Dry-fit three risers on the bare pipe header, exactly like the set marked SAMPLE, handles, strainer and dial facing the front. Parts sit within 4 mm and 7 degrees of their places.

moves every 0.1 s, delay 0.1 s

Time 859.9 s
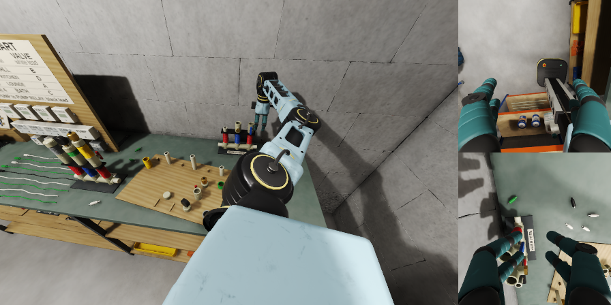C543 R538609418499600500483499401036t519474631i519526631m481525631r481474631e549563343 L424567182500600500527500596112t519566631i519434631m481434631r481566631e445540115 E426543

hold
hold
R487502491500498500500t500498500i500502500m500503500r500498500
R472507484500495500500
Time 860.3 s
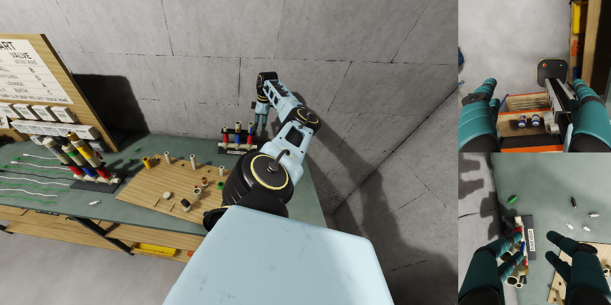C543 R538609417499600500483499401036t519474631i519526631m481526631r481474631e549563342 L424567182500600500527500596112t519566631i519434631m481434631r481566631e445540114 E426543

R456513476500493500500m500502500
R446515470500491500500
R441517465500490500500e507511492
R440517462500489501500e504512494
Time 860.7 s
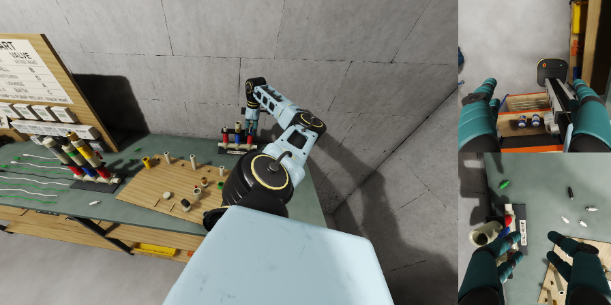C543 R524613410500600500491500400039t519472631i519528631m481528631r481472631e552565340 L424567182500600500527500596112t519566631i519434631m481434631r481566631e445540114 E426543

R441518460500489501500e501510497
R443518458499489501500e499507499
R445518455499489501500e499503500
R447518452499489501500e497502502
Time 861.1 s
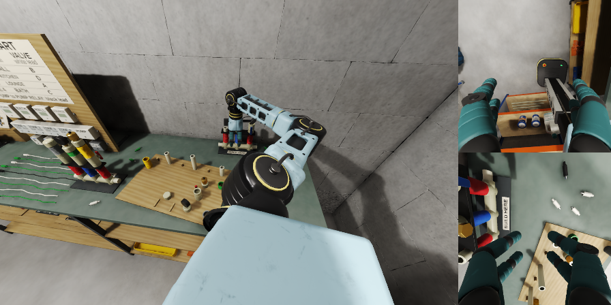C543 R504620397500600501504501400039t519472631i519528631m481528631r481472631e553568338 L424567182500600500527500596112t519566631i519434631m481434631r481566631e445540114 E426543

R449518450499489501500e496501503
R451518448499489501500e492501506
R454518446499489501500e491499507
R456518445500489500500e488496510
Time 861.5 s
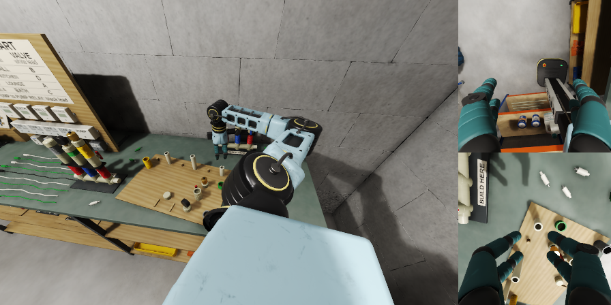C543 R487626381500600500516500401039t519472631i519528631m481528631r481472631e552568339 L424567182500600500527500596112t519566631i519434631m481434631r481566631e445540114 E426543

R458518443500489500500e485495512
R460518441499490501500e481493514
R463519440499490501500e477489516
R466520442499490501500e471482519
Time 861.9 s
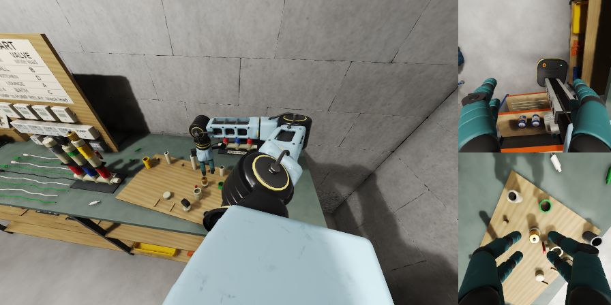C543 R473632362500600501528501404039t519472631i519528631m481528631r481472631e547567343 L424567182500600500527500596112t519566631i519434631m481434631r481566631e445540114 E426543

R474524452499492500500e468480519
R482527465499494500500e471483516
R491521480
R497512491
